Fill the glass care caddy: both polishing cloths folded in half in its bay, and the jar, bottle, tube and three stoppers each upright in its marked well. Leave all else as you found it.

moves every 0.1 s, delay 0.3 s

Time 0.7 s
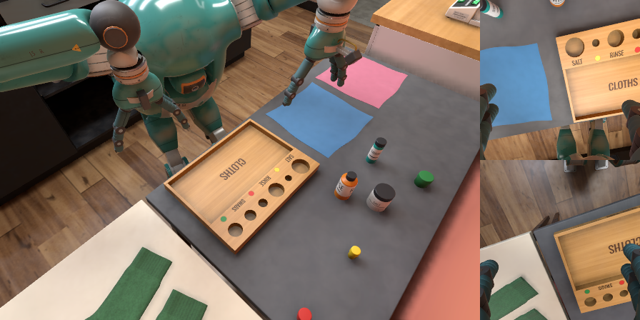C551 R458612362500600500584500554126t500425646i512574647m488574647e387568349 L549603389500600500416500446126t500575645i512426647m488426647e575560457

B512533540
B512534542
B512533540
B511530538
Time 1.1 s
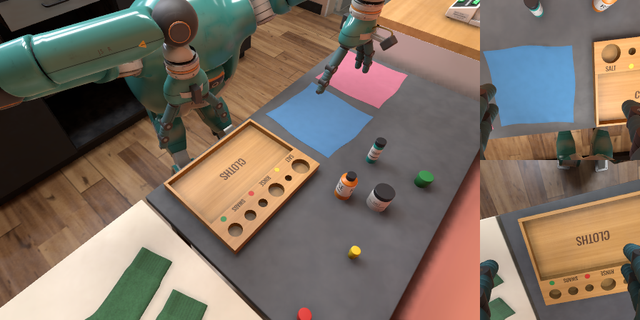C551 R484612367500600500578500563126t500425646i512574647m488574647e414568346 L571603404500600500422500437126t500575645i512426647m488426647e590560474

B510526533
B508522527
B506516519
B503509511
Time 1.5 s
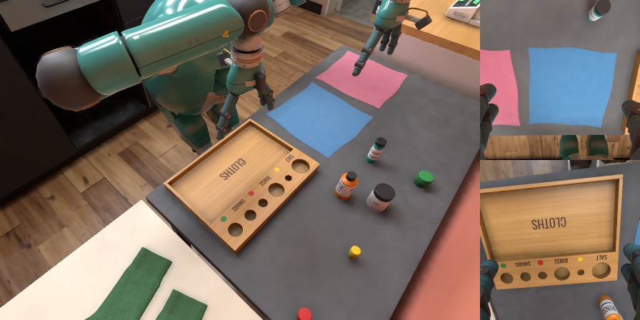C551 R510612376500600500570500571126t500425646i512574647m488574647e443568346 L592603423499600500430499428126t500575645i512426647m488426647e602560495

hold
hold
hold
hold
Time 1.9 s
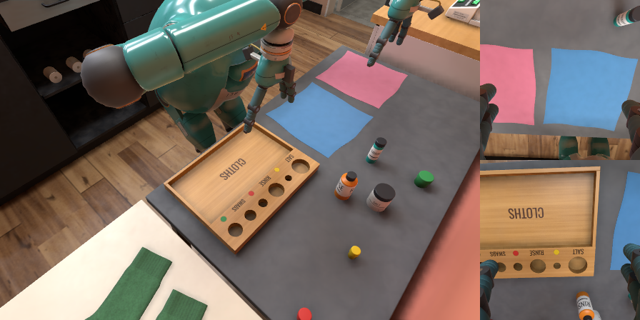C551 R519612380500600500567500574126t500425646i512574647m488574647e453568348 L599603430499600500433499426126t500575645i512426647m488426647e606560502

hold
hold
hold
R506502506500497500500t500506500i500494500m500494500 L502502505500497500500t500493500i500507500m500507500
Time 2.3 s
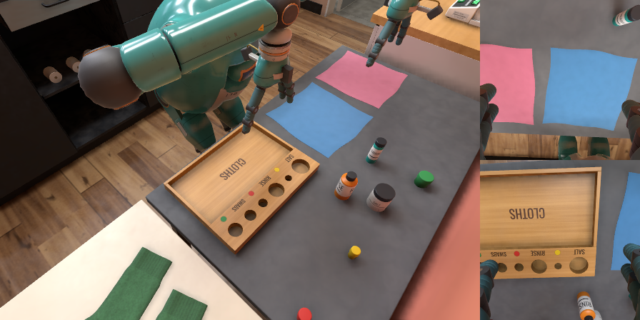C551 R518612379500600500567500574126t500425646i512574647m488574647e452568347 L599603429500600500433500426126t500575645i512426647m488426647e606560501

R513504513500493500500t500512500i500488500m500488500 L505505510500493500500t500488500i500512500m500512500
R521506520500489500500i500489500m500489500 L510508517500489500500t500488500i500512500m500512500
R527508526500486500500t500510499i500490499m500490499 L513511522500486500500t500490500i500511500m500511500
R530509531500484500500t500507500i500489500m500489500e543495506 L514512525500484500500t500493500i500511500m500511500
R531509532500483500500t500506500i500489500m500489500e543495509 L514512526500483500500t500495500i500511500m500511500
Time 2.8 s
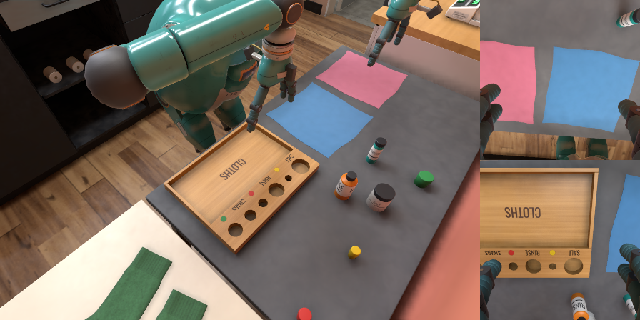C551 R522613383500600500562500579115t500433646i512565647m488565647e460568348 L600605432500600500439500421114t500566646i512435647m488435647e607562506

R532509532500483499500t500506500i500488500m500488500e544498511 L513512526500483500500t500495500i500511500m500511500
R532509532501483499500t500506500i500489500m500489500e544501513 L513513526500483500500t500494500i500511500m500511500
R532509532501482500500t500507500i500489500m500489500e543503515 L514513526500483500500t500493500i500511500m500511500
R532509532500482500500t500508500i500488500m500488500e543503519 L514512526500483500500t500492500i500511500m500511500
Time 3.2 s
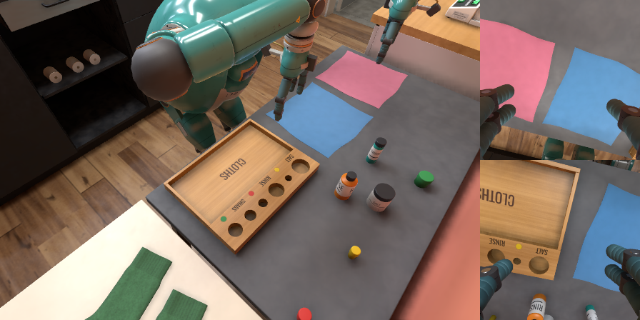C551 R535617397500600499541501591093t500442646i512553647m488553647e480566352 L606610443500600500460500408093t500558646i512448647m488448647e608566518

R532509532500483499500t500509500i500488500m500488500e540503521 L514512526500483500500t500491500i500512500m500512500
R531509532500483499500t500509500i500488500m500488500 L513512526500483500500t500491500i500512500m500512500
R531510531500483500500t500509500i500495500m500495500 L513512526500483500500t500491500i500506500m500506500
R532510531500483500500t500509500i500495500m500495500 L514513526501483500500t500491500i500506500m500506500
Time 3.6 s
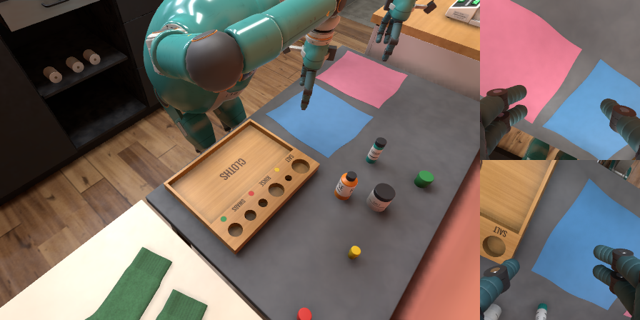C551 R550621411500600500514500599072t500451646i512539647m488539647e499567360 L612616455500600499485499401072t500550646i512460647m488460647e607570530

R532509531500483499500t500511500i500496500m500496500e532507528 L514513526501483500500t500489500
R531509532501483499500t500504500i500499500m500499500e529506530 L513512526500483499500i500501500m500501500
R531509532500483499500t500509498i500491498m500491498 L513512526500483499500t500491498i500509498m500509498
R532509532500483499500t500504500i500499500m500499500 L514513526500483500500t500496500i500501500m500501500
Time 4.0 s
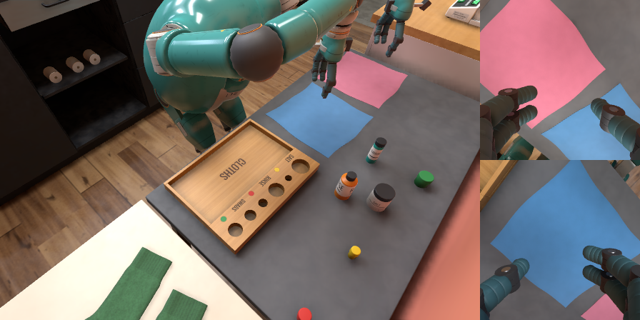C551 R564626425499600500488500599053t500461646i512531647m488531647e515571372 L618622467499600500512500401052t500539646i512470647m488470647e605575540

R532509531500483499500t500509498i500493498m500493498 L514512526500483500500t500491498i500507499m500507499
R532510531500483499500t500519495i500487497m500487497 L514512526500483500500t500499500i500497500m500497500
R531509532500483500500t500501500i500502500m500502500e520511542 L513512526500483500500
R531509532500483500500e517509546 L514512526500483500500
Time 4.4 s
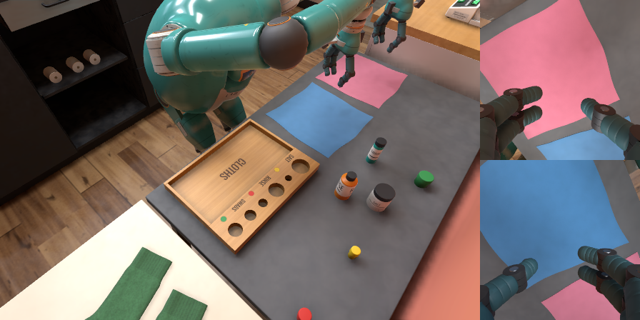C551 R578629439500600500462500593039t500470645i512526646m488526646e528576388 L623627478500600500537500407038t500530645i512474646m488474646e601580550

R531509530500483499500t500490503i500509502m500509502 L514512525500483500500
R529509528500484499500 L512511523501484500500
R523506522500488499500 L509509518501488500500
R516504514500492499500 L506506512500492500500
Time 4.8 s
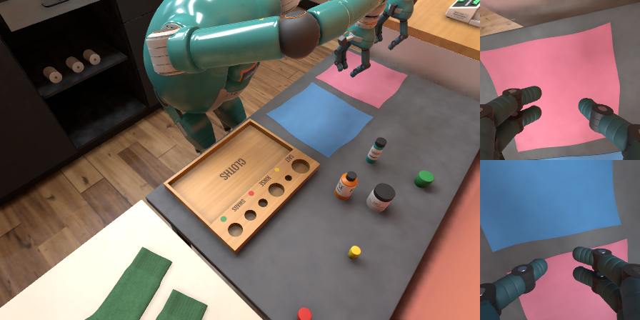C551 R592634454499600500440499580034t500474645i512525646m488525646e536581409 L629633490500600499560500420039t500529645i512472646m488472646e597584557

R508502506 L503503506
L501501502
hold
hold
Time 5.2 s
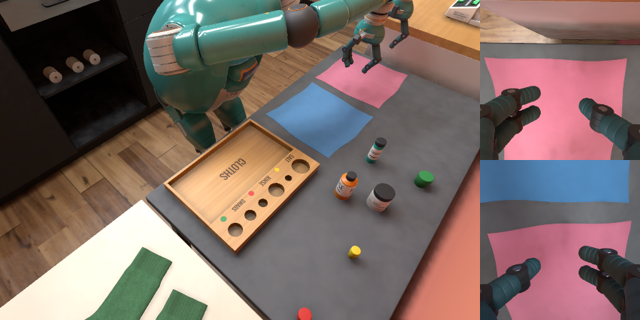C551 R600636462499600500427499569040t500471645i512527646m488527646e538585423 L633636497500600500573500431040t500529645i512472646m488472646e595585561

hold
R500506500 L500506499500499500500
R500513499500499500500 L500514499
R500520497 L500524500
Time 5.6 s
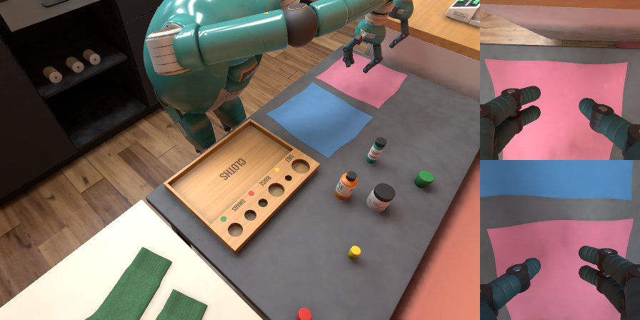C551 R601636462500600500427500569040t500471645i512527646m488527646e538585423 L633636497500600500573500431040t500529645i512472646m488472646e595585561

R499526496500499500500 L500530500500499500500
R499528497500499500500e502511491 L500531500e501505501
R499526497500499500500 L500528500
R499521498500499500500 L500522500
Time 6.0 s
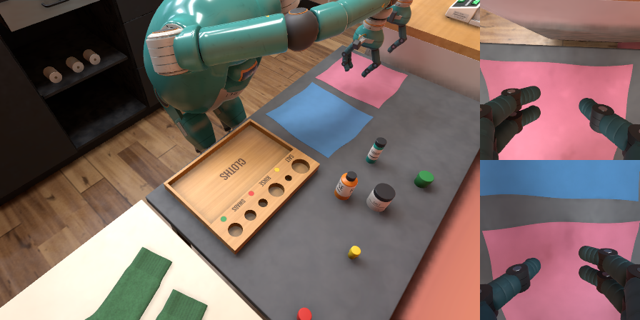C551 R600643462500600500427500568040t500471645i512528646m488528646e538590420 L633644497500600500573500432040t500529645i512472646m488472646e595586561

R500516499 L500517500500499500500
R500512500 L500513500
R500510501 L500510500
L500506500
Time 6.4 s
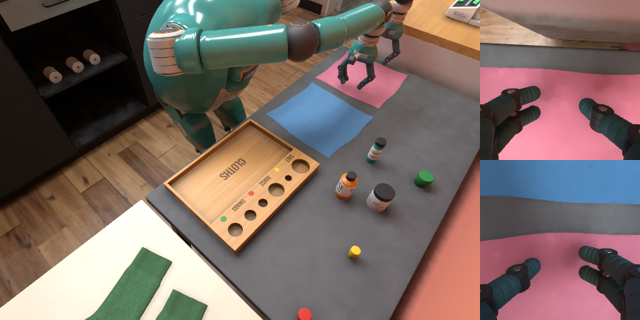C551 R600654460500600500426500567040t500471645i512528646m488528646e539594418 L633655497500600500574500433040t500529645i512472646m488472646e595587560

hold
R500501500 Li500500501m500500501
hold
Lt500495499i500503500m500503500
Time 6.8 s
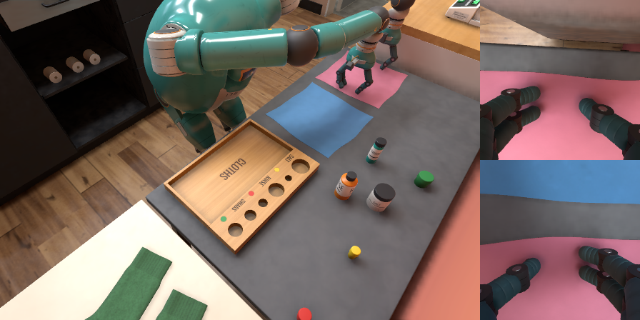C551 R600657460500600500426500567040t500471645i512527646m488528646e539596418 L633659497500600500574500433040t500529645i512472646m488472646e596587560

R500502500i500501501 Lt500491498i500506499m500506499
Lt500501500i500500501m500500501
R500503500i500502501 Lt500504501m500499500
Rt500501500 Li500499501m500499501
hold
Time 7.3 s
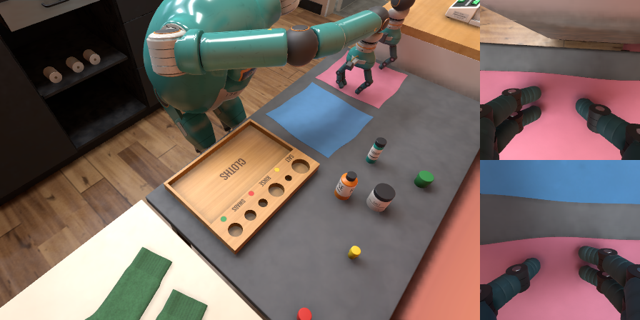C551 R600657461500600500426500567040t500470646i512527646m488527646e539596418 L633659498499600501574501433033t500523644i512473646m488473646e596587560

hold
R499502501t500508500i500492500m500492500 L499502501t500492500i500508500m500508500
R498502502t500512500i500488500m500488500 L498502502t500488500i500512500m500512500
R497502502t500512500m500488500 L498502502t500488500i500512500m500512500
R498502502t500508498i500493499m500495499 L499502501t500494498i500507498m500507498
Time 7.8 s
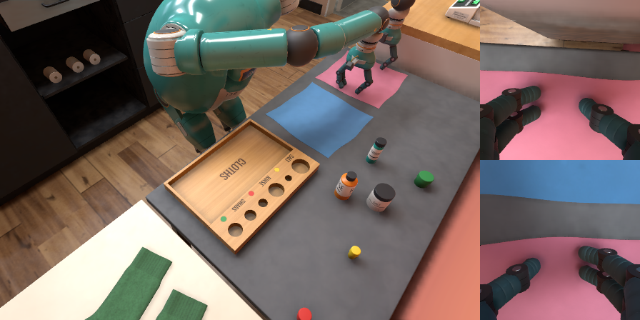C551 R600657461500600500426500567039t500471646i512527646m488527646e539596418 L633658497500600501574501433039t500529645i512472647m488472647e596587560

R499503501t500521491i500482494m500485494 L499503501t500480491i500518493m500519493
Rt500531482i500472488m500476489 L499503501t500470483i500527488m500528488
R499502500t500529483i500473488m500476489 L499501501t500471483i500526489m500526489
R498500502t500517490i500484493m500484493 L498500502t500484491i500516494m500516493
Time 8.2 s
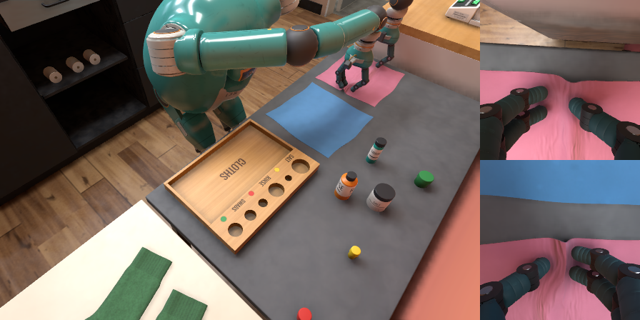C551 R599657462500600500426500567018t500483645i512519647m488516646e539595417 L632658498499600501574501433018t500516644i512481646m488481646e595587561

R498500503t500511495i500489496m500489496 L498500502t500517509i500489506m500489506
Rt500506498i500493498m500493498 L498500502t500517509
R499500501t500502500i500496499m500497499
Rt500500501i500498500m500499500 Li500492503m500492503
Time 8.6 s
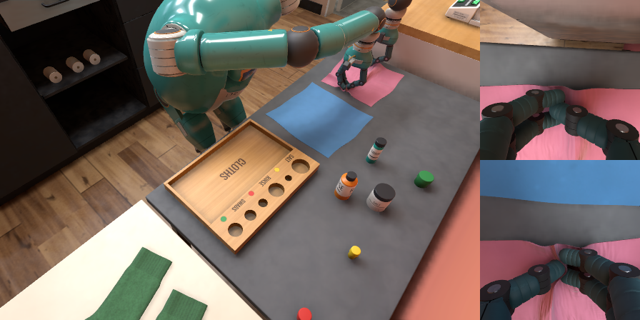C551 R598657462500600500426500567000t500496639i512507643m488507643e539596417 L631659499500600500575500433000t500499637i512497641m488497641e594587562

Rt500497503i500500501m500501501 Lt500505502i500494502m500493502
R500500500t500497503i500501501m500501501 L500500500t500505502i500494502m500493502
Ri500500501 Lt500505502i500494502m500493502
Rt500500501m500499500 Lt500503501i500495502
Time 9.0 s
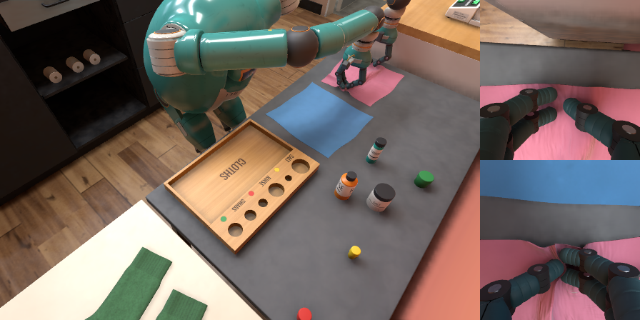C551 R598657462500600500426500567000t500495641i512508644m488507644e539595417 L631659499500600500574500433007t500513644i512489645m488489646e593587562

Rt500501500i500499500
Lt500501500
Lt500498500i500499501m500499501
R500501501t500505498i500496499m500496499 L499502502t500494500i500504500m500504500
R499501503t500510495i500492497m500492497 L498504504i500505500m500505500
R498501504 L498504504t500494500i500505500m500505500
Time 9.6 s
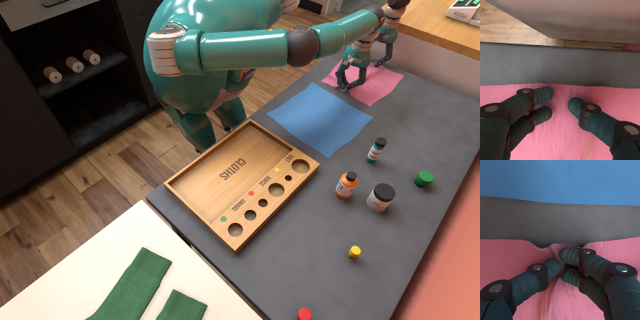C551 R598657462500600500426500567000t500493643i512507645m488507645e539595417 L631658499500600500575500433015t500517646i512485647m488484647e594587562

R497501504 L498504504t500494499i500505500m500505500
Lt500493499i500505500m500505500
L499504503t500493499i500505500m500505500
Lt500497499i500506500m500506500
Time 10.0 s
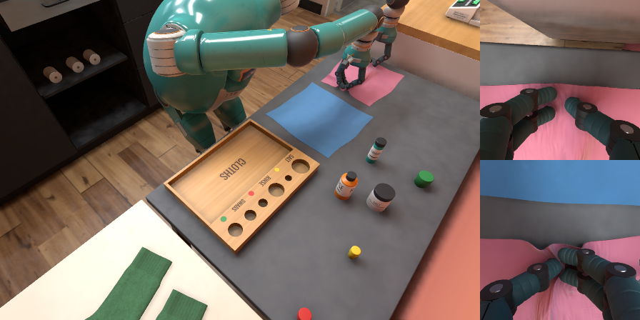C551 R597657463500600500426500567000t500493643i512506645m488506644e539595417 L630658500500600500574500433007t500513646i512489647m488489647e593588563

Li500506500m500506500
Li500507499m500506499
R500499501t500509496 L500503502t500494498i500503499m500502499
R501495500m500494498 L500498502t500487495i500506497m500506497
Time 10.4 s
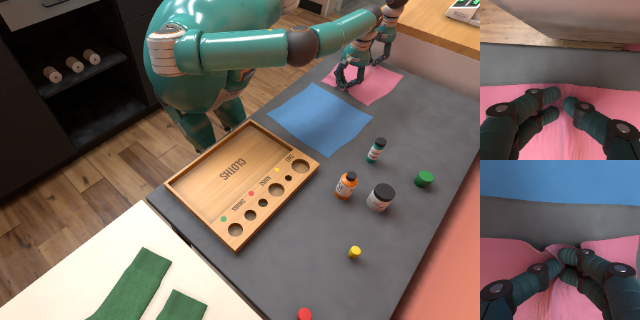C551 R597657464500600500426500567000t500493643i512506645m488506644e539595417 L630658500500600500574499433002t500512647i512493647m488494647e592588564

R501488500 L500491501t500482492i500510494m500509495
R500482500 L500483500t500485493i500510495m500509495
R500481500 L500480500m500508496
R501483499 L500483500t500490495i500508496
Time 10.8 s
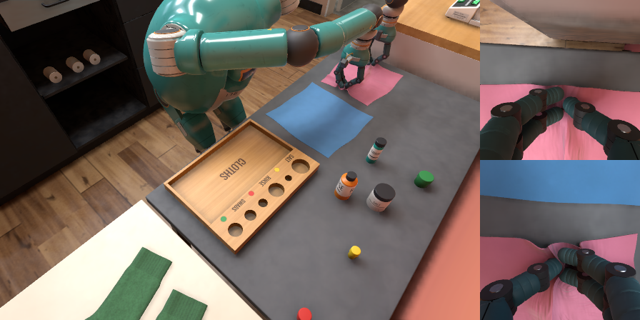C551 R597656464500600500426500567000t500493643i512506645m488506645e539594417 L630657501500600500575500433000t500507645i512498646m488498646e592588564

R500488499i500494498 L500489500
L500495500
hold
Lt500492496i500506497m500506497
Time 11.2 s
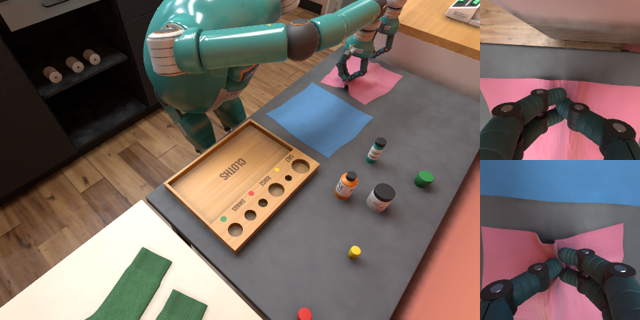C551 R597648464500600500426500567000t500493643i512506645m488506645e538591417 L630650501500600500574500433000t500504644i512499645m488499645e591588564

Lt500498499i500501499m500501499
L500501499t500501500i500499500m500499500
R500502500 L500502497t500508501i500491501m500491501
R500504500 L500503496t500518501i500480501m500480501
R500504500 L500504496t500522501i500479501m500478501
R500504500 L500504496t500516500i500482500m500482500
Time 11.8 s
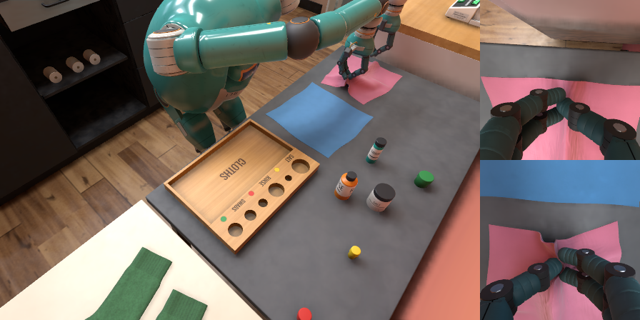C551 R597647464500600500426500567000t500493643i512506645m488506645e538591417 L630649500500600500575500433000t500506644i512497646m488497646e592587564

R500504500 L499503496t500508500i500490500m500490500
R500504500 L499503496
R500504500 L500504496
R500504500 L500504496
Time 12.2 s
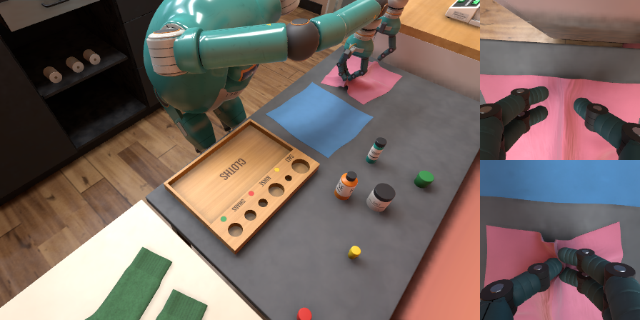C551 R597649464500600500426500567000t500493643i512506645m488506645e539592417 L630651499500600500575500433033t500527645i512476647m488476646e593587563

R500504500 L499504496
R500504500 L499505496
R500504500 L500506497
R500503500 L500506498
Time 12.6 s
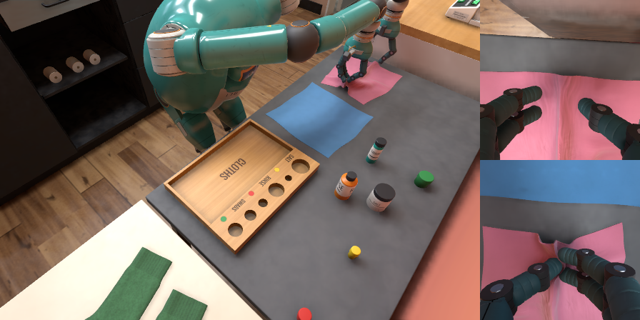C551 R597651464500600500426500567000t500493643i512506645m488506645e539593417 L629652497500600500575500433037t500528645i512473647m488473646e594586562

R500503500 L500506499
R500503500 L500507500
R500504500 L500507500
R500504500 L500507500
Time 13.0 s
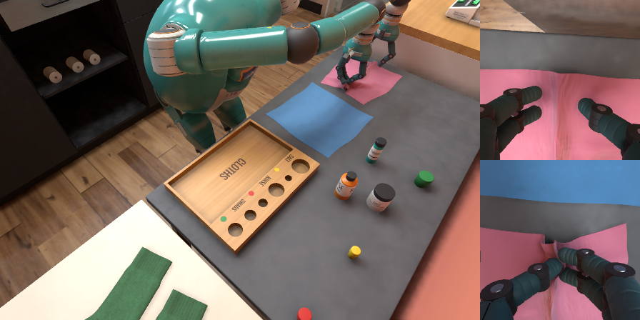C551 R597652464500600500426500567000t500493643i512506645m488506645e539594417 L629655496500600500575500433037t500528645i512473647m488473646e595586561

R500503500 L500506500
R500502500 L500505500
L500503500
hold
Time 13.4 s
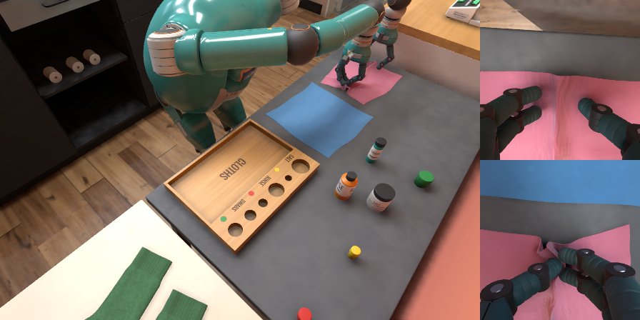C551 R597654464500600500426500567000t500493643i512506645m488506645e539594417 L629658496500600500575500433037t500528645i512473647m488473646e595586560

hold
L498502501t500494500i500506500m500506500
L497502503t500488500i500511500m500511500
L497502503i500511500m500511500
L498502502t500488496i500510498m500510498
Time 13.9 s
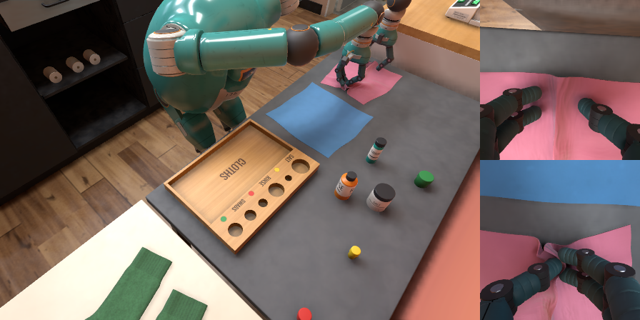C551 R597655464500600500426500567000t500493643i512506645m488506645e539595417 L629658496500600500575500433036t500527645i512474646m488474646e595586560

L499503502t500476488i500521492m500521492
L499503502t500468481i500528487m500528487
L498501502t500476486i500523490m500521490
L497500502t500485492i500516493m500514494
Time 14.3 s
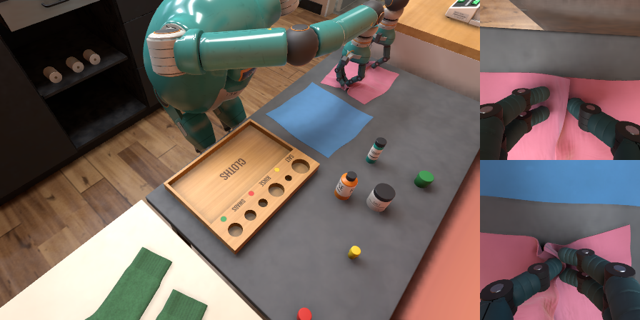C551 R597655464500600500426500567000t500493643i512506645m488506645e539595417 L628659497500600500574501433006t500510642i512486645m488487644e594586561

L498501502t500489495i500512495m500511496
Lt500493497i500509497m500508498
Lt500496499i500506499m500505499
Lt500499501i500504500m500503500
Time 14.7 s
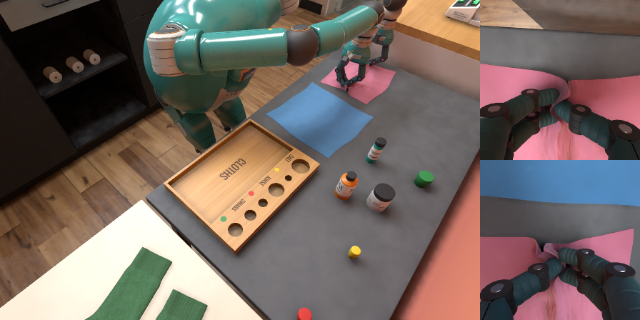C551 R597654464500600500426500567000t500493643i512506645m488506645e539595417 L627659497500600500575500433000t500504639i512492643m488493643e593587562

L500502501t500501502i500501500m500501500
Lt500502503i500500501m500499501
Lt500502502
L499502502t500497500i500505499m500504499
L498502503t500492496i500508497m500507497
L497502504
L497502504t500491496m500507497
hold
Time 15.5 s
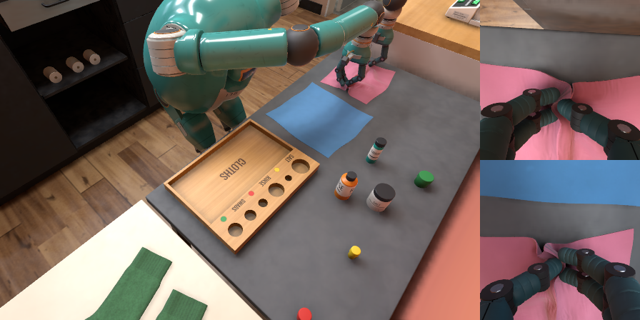C551 R597654464500600500426500567000t500493643i512506645m488506645e539595417 L627659498500600500574500433000t500506643i512492645m488493645e593587563

hold
hold
R500496500 L499497502t500492497m500506498
R500492500e499492501 L499490502e498504503
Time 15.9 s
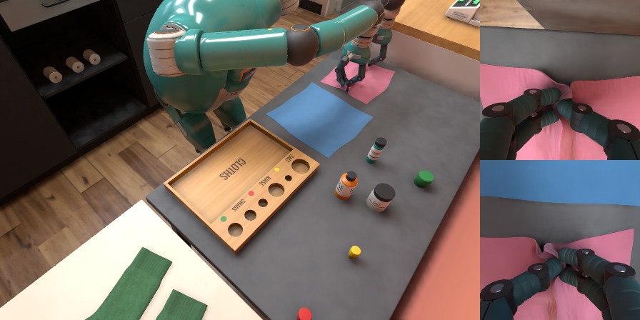C551 R597654464500600500426500567000t500493643i512506645m488506645e539595417 L626659498500600500574500433000t500506642i512493645m488493644e592587564

R500488500 L500484500
R501487500 L500481500
R501488500 L500482500
R500490500 L501486500
L500492500
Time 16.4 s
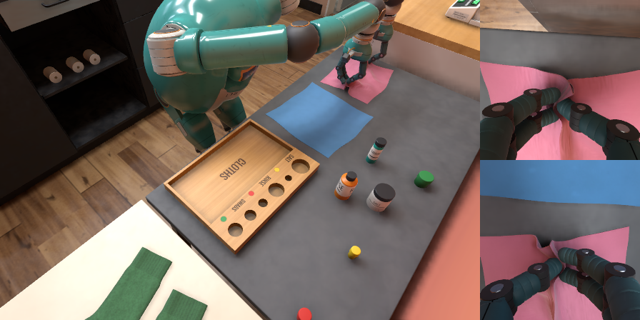C551 R597651464500600500426500567000t500493643i512506645m488506645e539591417 L626654499500600500575500433000t500506643i512493645m488493645e591588565

R500499500
hold
hold
R500492500 L501492500
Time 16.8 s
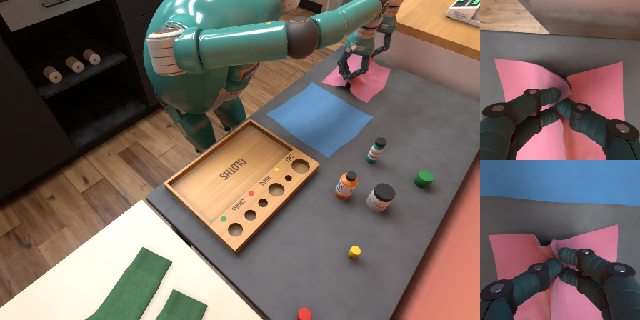C551 R597647464500600500426500567000t500493643i512506645m488506645e538590418 L626649499500600500574500433000t500506643i512493645m488493645e591588565

R500482500 L501481500
R500470500 L500469500i500507498
R500462500 L499460500
R500458499 L500455500
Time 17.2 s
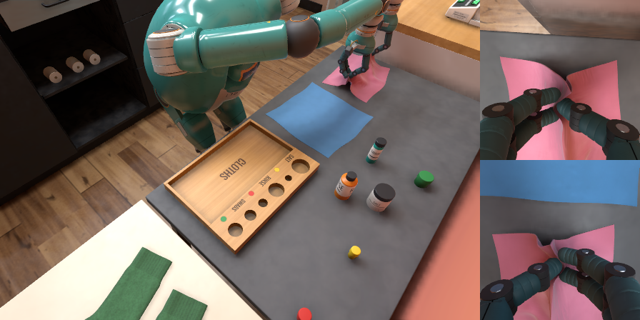C551 R597643464500600500426500567000t500493643i512506645m488506645e538588418 L626645499500600500575500433000t500506643i512493645m488493645e591588565

R500459499e494477511 L500457500i500507497
R500468500 L500466500
R501479500 L500477500
R501490500 L500489500
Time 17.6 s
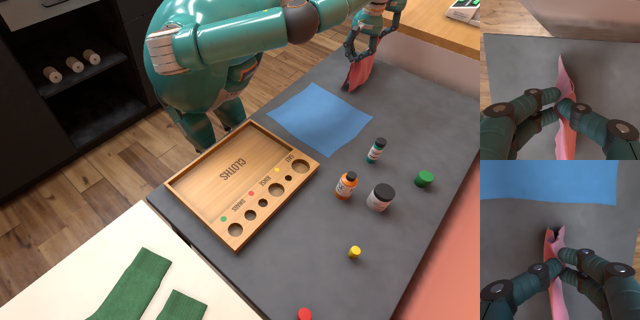C551 R597626464500600500425500567000t500493643i512506645m488506645e536579422 L626626499500600500574500433000t500506643i512493646m488493645e593586563

L500497500
hold
hold
B499499500
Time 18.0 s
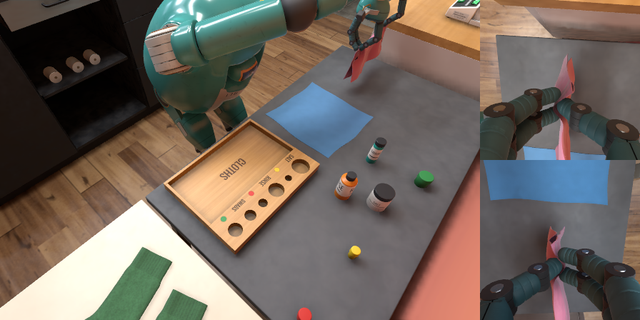C551 R597620464500600500425500567000t500493643i512506645m488506645e535577424 L626620499500600500574500433000t500506643i512493646m488493645e594585562

B496495500
B490488500
B483480501
L497498499 B478474501
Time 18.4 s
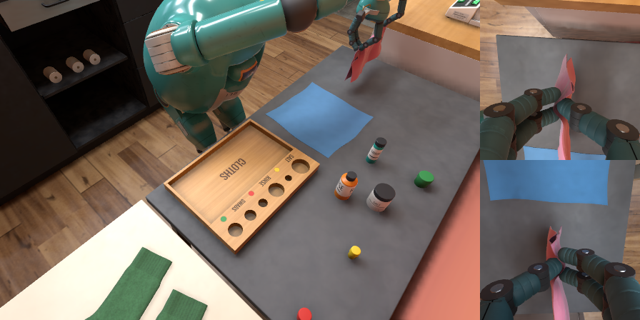C551 R596620464500600500425500567000t500493643i512506645m488506645e534577424 L625620499499600500574500433000t500506643i512493646m488493645e593585561

B476471501
B474469501
B474469501
B476471500
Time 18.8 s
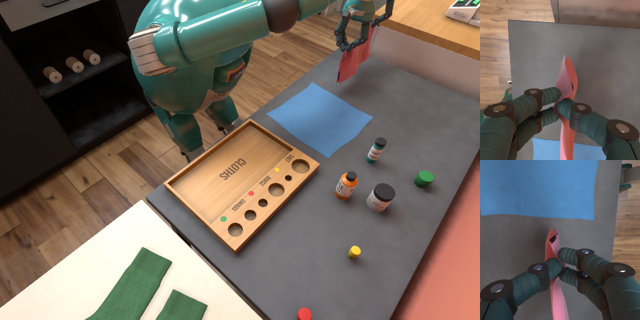C551 R582620462500600500425500566000t500493643i512506645m488506645e521577423 L611620497500600500575500433000t500506643i512493646m488493645e579585560

B479475500
B484481501
B490488501
hold
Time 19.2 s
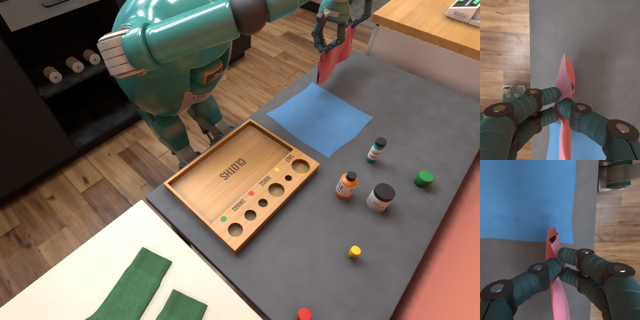C551 R565620460500600500425500566000t500493643i512506645m488506645e504577420 L594620495500600500575500433000t500506643i512493646m488493645e562585558

hold
hold
hold
hold
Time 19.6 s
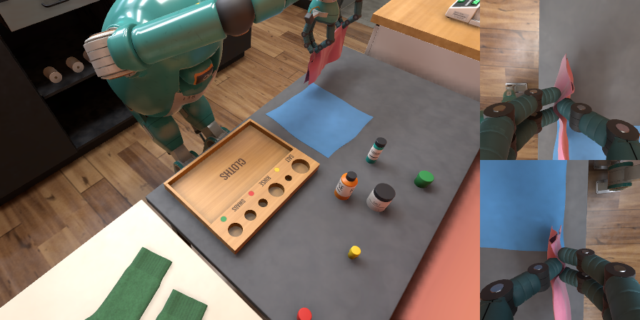C551 R562620460500600500425500566000t500493643i512506645m488506645e500577420 L590620495500600500575500434000t500506643i512493646m488493645e558585557

hold
hold
hold
R497498493 L497499493
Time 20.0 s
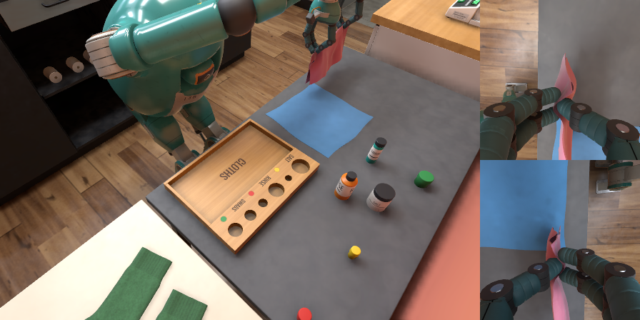C551 R562620460500600500425500566000t500493643i512506645m488506645e500577420 L590620495500600500575500434000t500506643i512493646m488493645e558585557

R493497484 L493498484
R489498472 L489498472
R485500464 L485499462
R482501458e489497448 L482501457
